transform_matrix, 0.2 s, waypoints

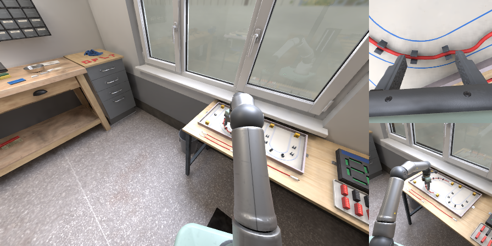R 701 23 40, 0 0 -100, -75 -66 -1, 71. Base. Camera 14 170 658, 72 17 -67, 23 -97 0
matrix: 0.659 -0.753 0.005 0.701 -0.753 -0.659 0.005 0.023 -0.001 -0.007 -1.000 0.040; gripper: 0.071
base: 0.000 0.000 0.000

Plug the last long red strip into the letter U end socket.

matrix: 0.691 -0.723 0.005 0.702 -0.723 -0.691 0.005 0.021 -0.001 -0.007 -1.000 0.055
